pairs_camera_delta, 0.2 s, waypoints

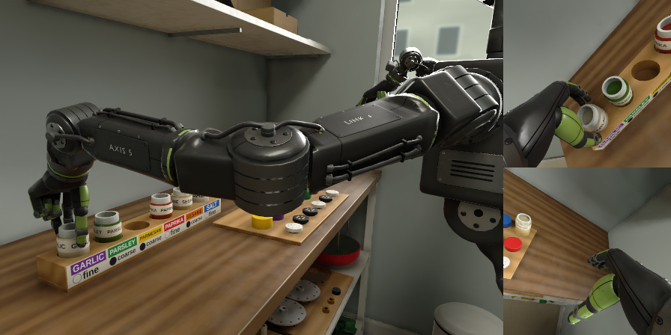R 424 -172 1235, -1 98 21, -70 -16 69, 96, tips 15 -12 123, 21 106 124, 4 106 125, -13 107 122, -28 104 102. L -320 116 629, -2 98 20, 73 15 -67, 64, tips 14 -6 125, 24 -85 125, 6 -85 126, -10 -42 58, -22 -41 52. Base. Camera 333, 2 -98 -21

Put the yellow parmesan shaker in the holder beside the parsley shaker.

R: position x=+0 y=+0 z=+0 | L: position x=+10 y=-25 z=+6 rotation rx=+0.0 ry=+0.3 rz=+0.0 grip=+6 thumb thumb_x=+0 thumb_y=+3 thumb_z=+0 index index_x=+0 index_y=-4 index_z=+0 middle middle_x=+0 middle_y=-5 middle_z=+0 ring ring_x=+0 ring_y=+1 ring_z=+6 little little_x=+1 little_y=+2 little_z=+5 | base forward=+0 left=+0 turn_left=+0.0
